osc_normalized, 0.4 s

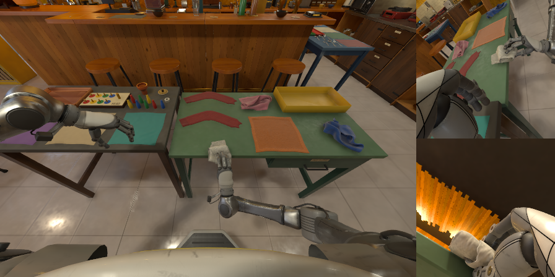R 510 -58 803, 99 9 -10, 10 1 99, 27, tips 16 36 135, 25 72 137, 6 87 135, -11 62 133. L 461 343 1000, 0 0 -100, -50 87 0, 69, tips 12 -8 134, 25 -94 135, 7 -93 135, -11 -94 131. Base. Head 0 50. Camera 130 2 1415, 64 0 -77, 0 -100 0

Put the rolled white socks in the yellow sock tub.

[0.000, -0.001, 0.003, 0.000, 0.009, 0.000, 0.90, 0.004, 0.072, -0.026, -0.004, -0.050, -0.014, 0.000, -0.032, -0.006, -0.001, 0.075, 0.002, 0.000, 0.000, 0.000, 0.000, 0.000, 0.000, -0.34, 0.000, 0.000, 0.000, 0.000, 0.000, 0.000, 0.000, 0.000, 0.000, 0.000, 0.000, 0.000, 0.000, 0.000, 0.000, 0.000, 0.000]
